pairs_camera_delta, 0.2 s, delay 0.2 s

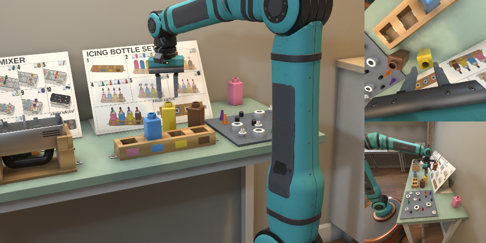R -46 -89 1490, 4 95 31, -100 4 1, 40. Camera 506, -4 -95 -31

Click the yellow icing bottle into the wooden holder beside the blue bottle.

position x=+1 y=+20 z=+5
